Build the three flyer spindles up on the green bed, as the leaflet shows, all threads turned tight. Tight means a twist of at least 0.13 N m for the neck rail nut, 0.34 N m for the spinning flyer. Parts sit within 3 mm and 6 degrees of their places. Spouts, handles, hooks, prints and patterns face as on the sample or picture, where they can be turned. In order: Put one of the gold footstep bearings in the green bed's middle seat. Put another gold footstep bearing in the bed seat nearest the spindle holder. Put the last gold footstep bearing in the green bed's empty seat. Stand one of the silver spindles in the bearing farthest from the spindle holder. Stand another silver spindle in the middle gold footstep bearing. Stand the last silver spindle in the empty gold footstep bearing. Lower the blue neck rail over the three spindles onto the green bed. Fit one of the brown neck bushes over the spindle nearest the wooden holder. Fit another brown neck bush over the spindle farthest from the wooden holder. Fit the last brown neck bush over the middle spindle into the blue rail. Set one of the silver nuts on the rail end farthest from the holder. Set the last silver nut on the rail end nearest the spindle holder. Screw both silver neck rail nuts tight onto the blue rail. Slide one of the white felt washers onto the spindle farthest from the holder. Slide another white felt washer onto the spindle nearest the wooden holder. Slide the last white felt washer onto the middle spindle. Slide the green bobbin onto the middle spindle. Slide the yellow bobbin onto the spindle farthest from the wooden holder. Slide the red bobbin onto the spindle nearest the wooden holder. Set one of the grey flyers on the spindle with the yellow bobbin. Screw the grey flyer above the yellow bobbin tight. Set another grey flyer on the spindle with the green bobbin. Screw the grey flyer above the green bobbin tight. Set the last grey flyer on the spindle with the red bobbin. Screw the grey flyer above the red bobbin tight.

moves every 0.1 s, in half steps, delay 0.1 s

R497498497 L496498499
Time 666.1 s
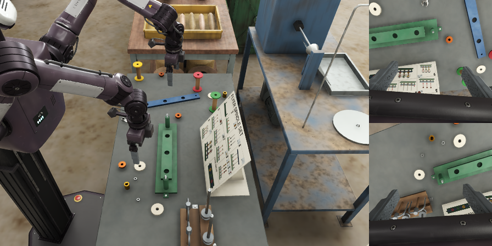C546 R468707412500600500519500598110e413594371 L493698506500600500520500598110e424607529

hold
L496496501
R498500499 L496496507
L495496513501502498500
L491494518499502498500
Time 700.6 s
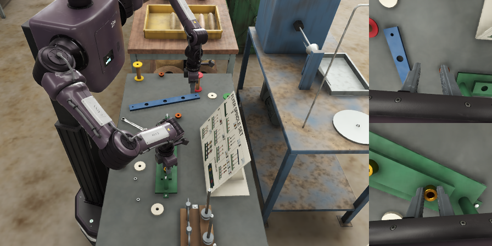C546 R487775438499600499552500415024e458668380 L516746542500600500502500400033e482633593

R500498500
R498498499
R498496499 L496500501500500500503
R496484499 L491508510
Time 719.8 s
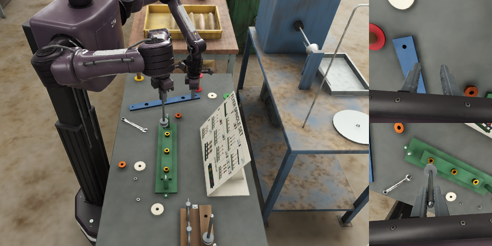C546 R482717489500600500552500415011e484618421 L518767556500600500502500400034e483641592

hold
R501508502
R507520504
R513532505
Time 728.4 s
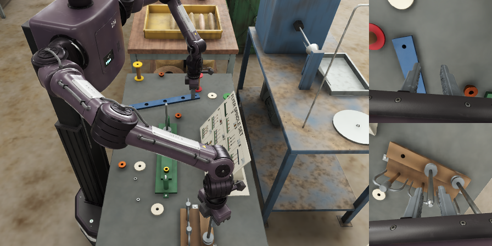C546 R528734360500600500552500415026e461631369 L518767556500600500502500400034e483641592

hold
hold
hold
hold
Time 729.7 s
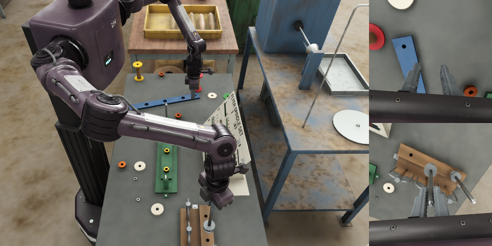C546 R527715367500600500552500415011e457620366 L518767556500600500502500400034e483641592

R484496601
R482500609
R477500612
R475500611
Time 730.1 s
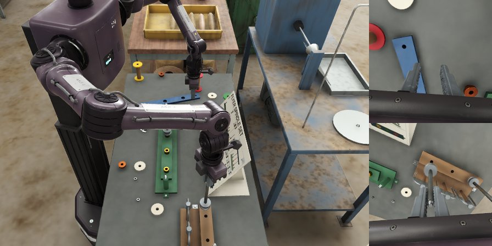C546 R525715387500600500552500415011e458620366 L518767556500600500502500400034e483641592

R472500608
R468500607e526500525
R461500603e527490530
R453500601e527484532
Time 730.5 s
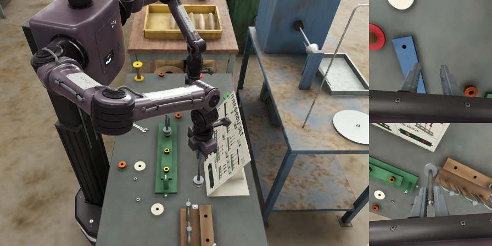C546 R518715414500600500552500415011e463620371 L518768556500600500502500400034e483641592

R444500597e523488529
R437500591
R433500590
R429500589
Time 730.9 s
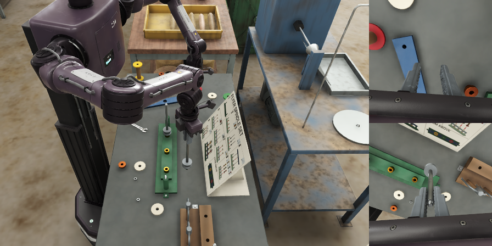C546 R505716435500600500552500415011e468619378 L518767556500600500502500400034e483641592

R428500585e531486549
R428498585e531482554
R432498577e530498553
R437500566500500500500
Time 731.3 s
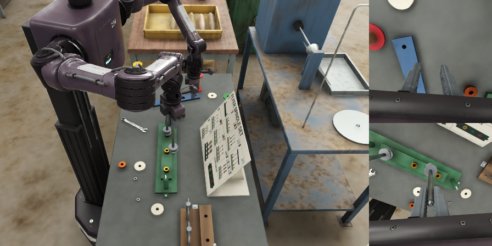C546 R490716454500600500552500415011e475618388 L518768556500600500502500400034e483641592

R450500549
R465498532
R481498516
R493498504
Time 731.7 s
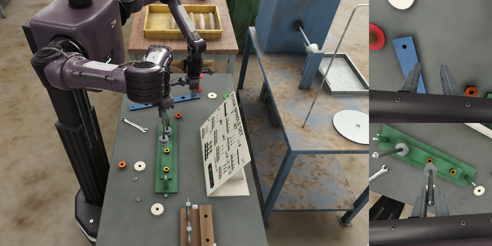C546 R483716462500600500552500415011e478619395 L518767556500600500502500400034e483641592

hold
hold
hold
R502508501
R508520502
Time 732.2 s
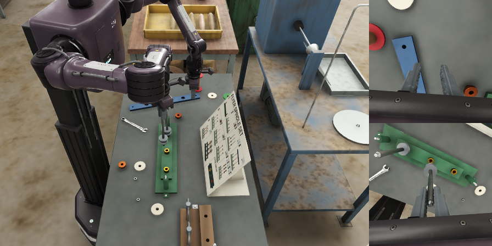C546 R483717463500600500552500415011e478620395 L518767556500600500502500400034e483641592

R513532505
R515538506
R507534504
R500524500
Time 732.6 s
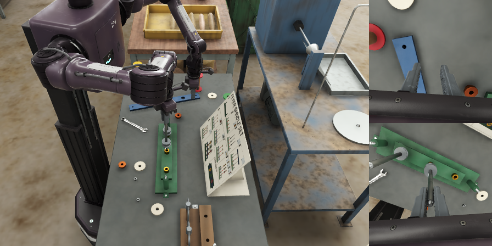C546 R486725464500600500552500415011e480624398 L518768556500600500502500400034e483641592

R496518499
R496514499
R498516499
R499518498
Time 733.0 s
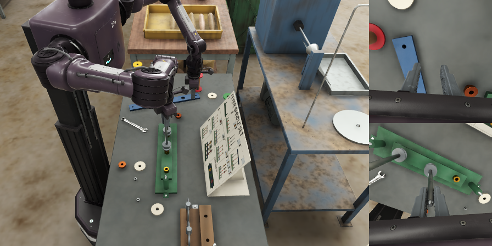C546 R486730464500600500552500415011e480627399 L518767556500600500502500400034e483641592

R499516498
R498510499
R498504499
hold
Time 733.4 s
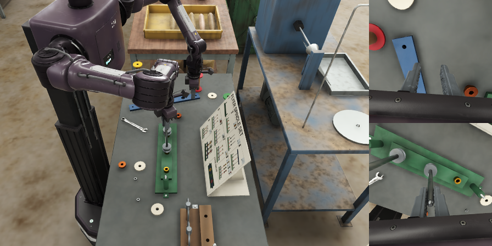C546 R486732464500600500552500415011e481629399 L518767556500600500502500400034e483641592

hold
hold
R498500499501500498512
hold
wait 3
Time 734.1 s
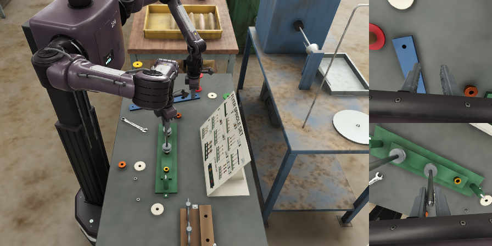C546 R486732464500600500552500415023e481629399 L518768556500600500502500400034e483641592

R497498497500500500500
R497496497
R496484499
R496468499500500500503
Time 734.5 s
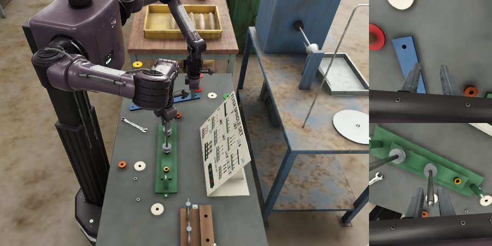C546 R486732464500600500552500415023e481628399 L518767556500600500502500400034e483641592

R498452499
R499444498
R501454488
R505474474
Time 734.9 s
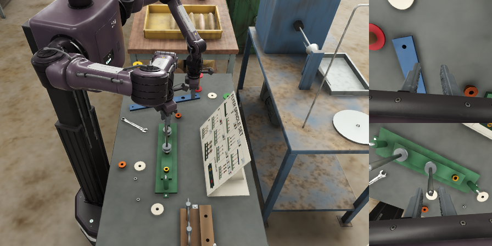C546 R486722464500600500552500415026e479622396 L518767556500600500502500400034e483641592

R513488450e482482464
R524494426
R531496407
R531498397
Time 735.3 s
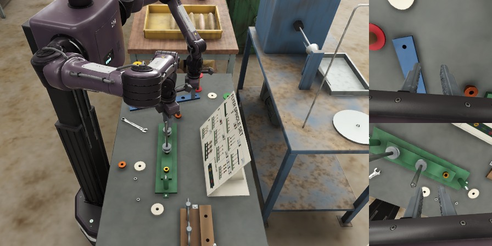C546 R491719451500600500552500415026e473619384 L518768556500600500502500400034e483641592

R531496397
R531498397
R533498397
R534498395e457492458
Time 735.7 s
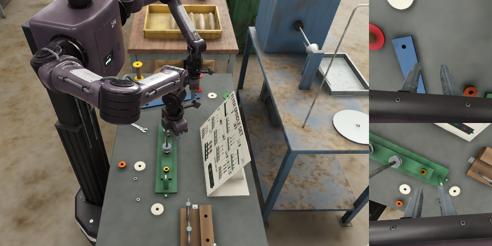C546 R498719429500600500552500415026e462617371 L518767556500600500502500400034e483641592

R534498395e458490462
R534498395e466494472
R533500397e473498478
R533500397e476500481
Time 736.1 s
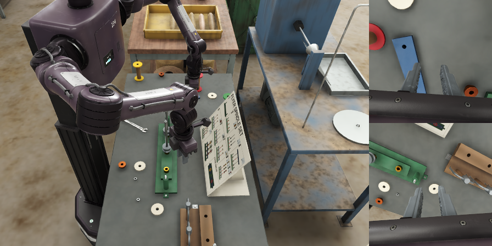C546 R506719406500600500552500415026e453616364 L518768556500600500502500400034e483641592

R531498397e483500487
R534498395e488502491
R533498397501500498500e497514495
R533500397e499520496
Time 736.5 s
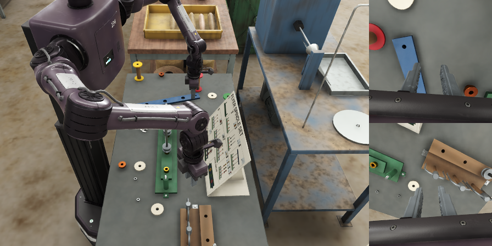C546 R514719383500600500552500415026e450617361 L518767556500600500502500400034e483641592

R531500397
R531498397
R533498397e532524519
R533498399
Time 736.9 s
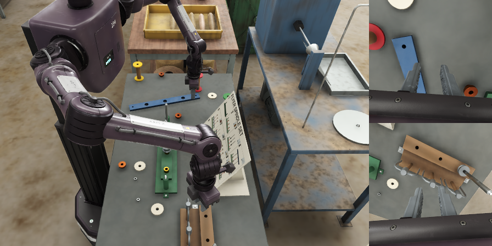C546 R521719360500600501552500415026e453621362 L518767556500600500502500400034e483641592

R529502404
R527500412
R519498435
R513496460
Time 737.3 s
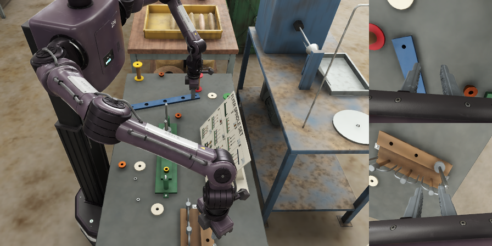C546 R528719340500600501552501415026e462626370 L518767556500600500502500400034e483641592

R505496483
hold
R494498500
hold
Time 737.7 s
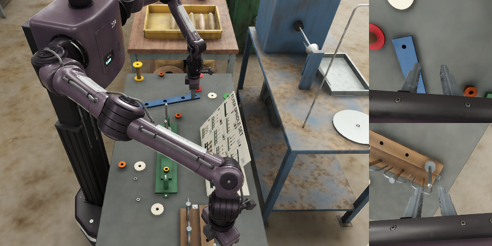C546 R529719336500600500552500415026e465628372 L518767556500600500502500400034e483641592

hold
hold
hold
R493498502
hold
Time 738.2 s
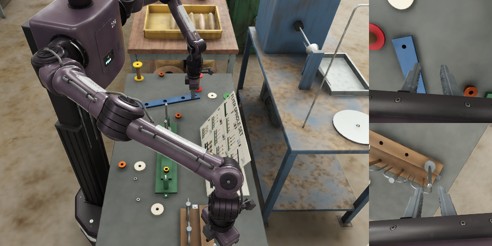C546 R529719336500600500552500415026e465628372 L518767556500600500502500400034e483641592

hold
hold
R495510503
R495524505
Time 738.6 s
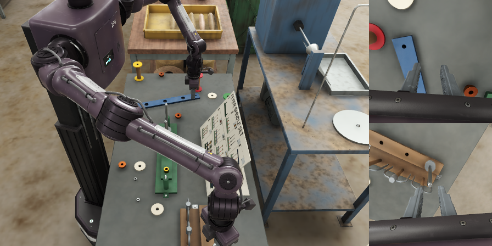C546 R529719336501600500552500415026e465628372 L518767556500600500502500400034e483641592

R495538503
R496544501
R493546502
R493542502
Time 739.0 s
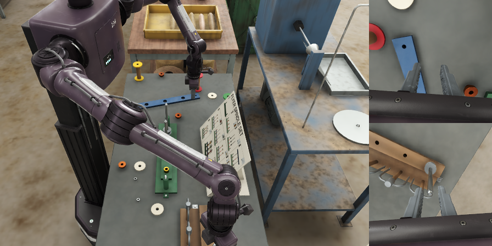C546 R529729337500600500552500415026e466634374 L518767556500600500502500400034e483641592

R494532500
R496520501
R495508503
R495500503
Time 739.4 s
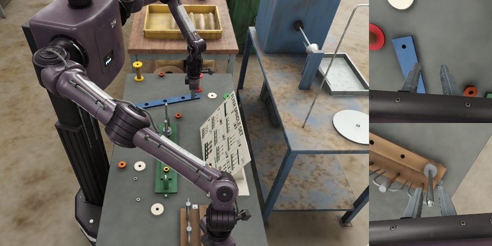C546 R529734336500600500552500415026e467639376 L518767556500600500502500400034e483641592

R493498502498500499474
hold
R494498500500500500500
hold
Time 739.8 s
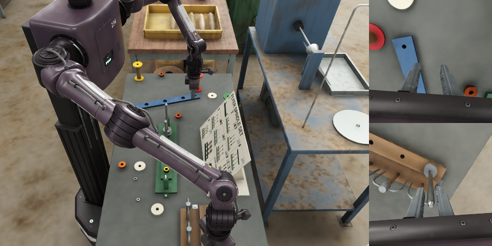C546 R529734336500600500552500415011e467638376 L518767556500600500502500400034e483641592

hold
hold
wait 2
R495486503
R495470503
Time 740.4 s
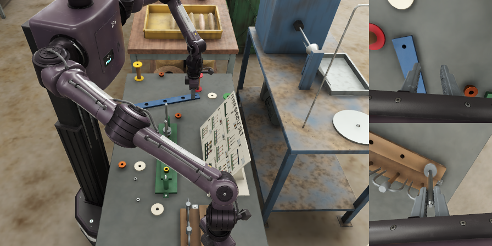C546 R529734336500600500552500415011e467638376 L518767556500600500502500400034e483641592

R496450501
R493436502
R491424510
R492422523
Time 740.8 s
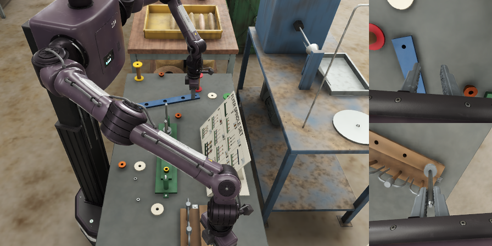C546 R529723337500600500552499415011e464628371 L518767556500600500502500400034e483641592

R490432547
R487444573
R485452591
R483458599
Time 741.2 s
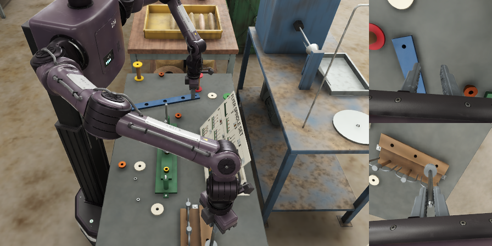C546 R528709349501600499552499415011e456617365 L518767556500600500502500400034e483641592

R480464600
R478466600
R476468599e495478503
R474472599e503470511
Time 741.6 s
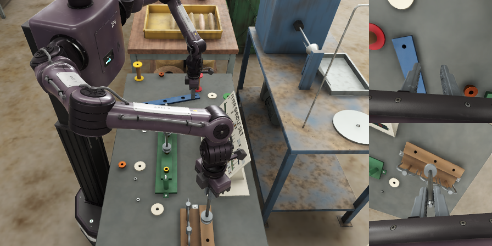C546 R524702371500600499552499415011e451612363 L518767556500600500502500400034e483641592

R468480599e505476512
R464486600e505476512
R454498596e504482509
R448510590e507496506
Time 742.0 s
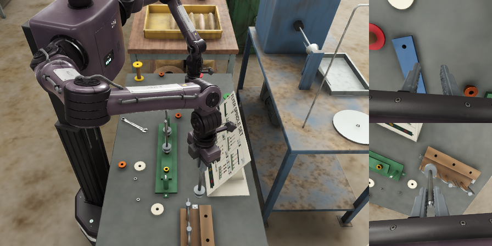C546 R517698393501600499552499415011e451607365 L518767556500600500502500400034e483641592

R441522584e509508504
R440526581e513510505
R436530578e518516509
R435532576e522516512
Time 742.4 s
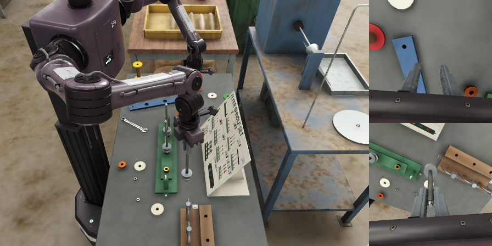C546 R505703412501600499552499415011e453609366 L518767556500600500502500400034e483641592

R433536574e525516515
R436536572
R440534565
R447530554
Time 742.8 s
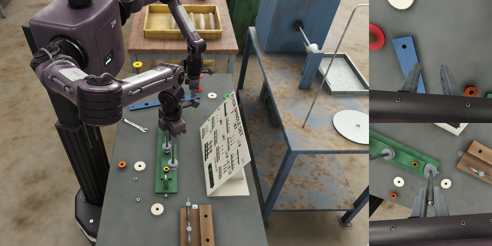C546 R491712428501600499552499415011e460613370 L518767556500600500502500400034e483641592

R458524541
R470516527
R482508514
R493500504502500501500
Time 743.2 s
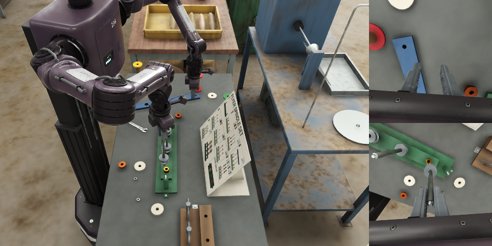C546 R484716436500600500552500415011e464616373 L518767556500600500502500400034e483641592

hold
hold
hold
hold
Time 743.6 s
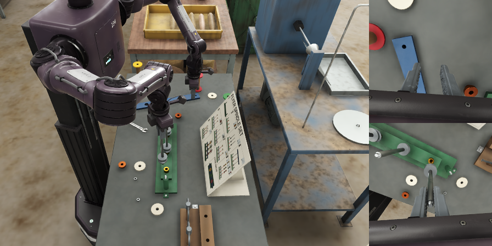C546 R484716437500600500552500415011e464616373 L518767556500600500502500400034e483641592

R499498496
hold
R499498496
hold
hold
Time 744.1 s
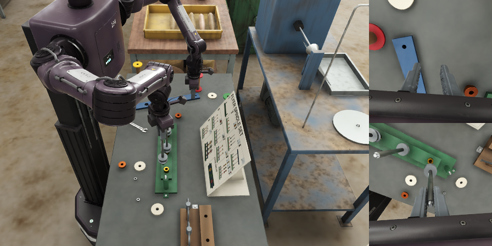C546 R484716436500600500552500415011e463616372 L518767556500600500502500400034e483641592

hold
R501510502
R507522506
R511534507498500499500
R511540507
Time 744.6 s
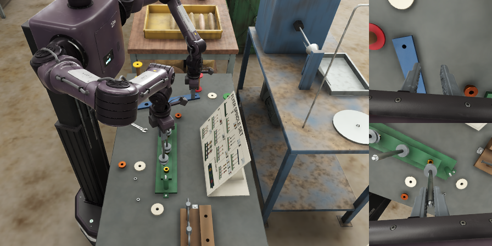C546 R485720437500600500552500415011e466619375 L518767556500600500502500400034e483641592

R507534506
R499522502
R496516499
R496516499e506508508
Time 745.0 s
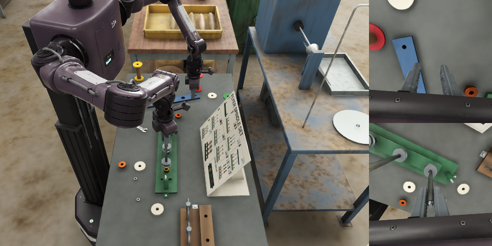C546 R487727438500600499552499415011e468622376 L518768556500600500502500400034e483641592

R496518499e506508508
R499518498e505510505
R499516498e503508503
R498512499
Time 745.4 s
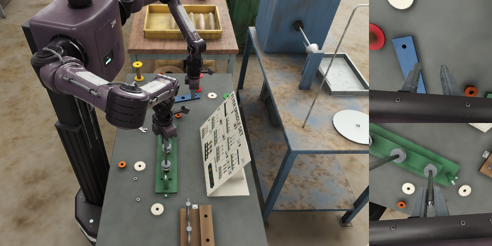C546 R487731438500600500552500415011e469625377 L518767556500600500502500400034e483641592

hold
hold
R497500497
hold
